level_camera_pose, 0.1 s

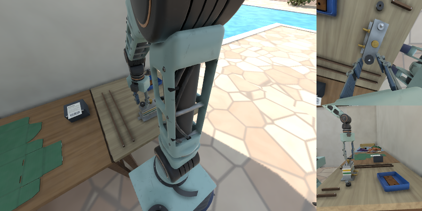R -96 480 417, 0 100 0, 92 0 -40, 50. Camera 625, 0 77 64, 100 0 0
R476620354500600500592500460050

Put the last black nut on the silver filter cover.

R476618354500600500592500461050
